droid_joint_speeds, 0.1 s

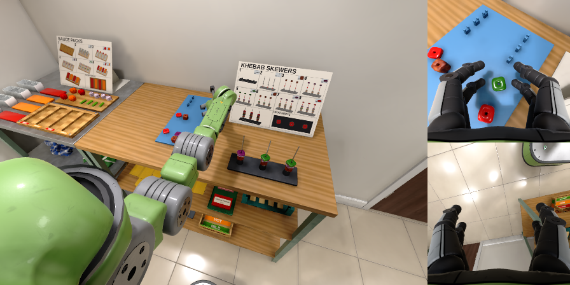R joints 40 -21 59 68 130 134 0, 369 -438 759, 0 0 -100, 0 100 0, 126, tips 18 -74 147, 18 74 147, -18 74 147, -18 -74 147. L joints 10 49 24 21 -11 -71 155, 797 433 913, 47 53 -71, 74 -67 0, 50, tips 18 33 147, 18 -33 147, -18 -34 147, -18 33 147. Torso joints 643. Base. Head 29 46. Camera 105 38 1491, 61 33 -72, 48 -88 0

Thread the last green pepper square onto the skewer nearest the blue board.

[0.00, 0.00, 0.00, 0.00, 0.00, 0.00, 0.00, 0.00, 0.000, 0.000, 0.000, 0.000, 0.000, 0.000, 0.000, 0.000, 0.000, 0.000, 0.000, 0.000, 0.00, -0.07, -0.12, 0.05, -0.13, 0.26, -0.05, 0.66, 0.000, -0.064, -0.001, 0.000, 0.062, 0.000, 0.000, 0.061, 0.000, 0.000, -0.066, 0.004, -0.001, 0.000, 0.000, 0.00, 0.00, 0.00]
